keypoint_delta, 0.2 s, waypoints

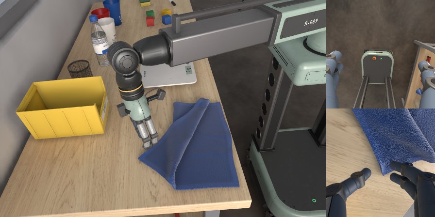R -98 526 461, 7 99 -11, 50 -12 -86, 32, tips 0 -25 146, 12 24 147, -12 24 147. L 671 386 225, 0 100 0, -100 0 -3, 126, tips 0 75 145, 12 -74 147, -12 -74 147. Camera 1486, -6 67 74, 100 9 0

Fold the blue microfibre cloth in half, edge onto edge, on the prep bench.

R499494498534498506465504502t500500500i500500500m500500500 L500500500
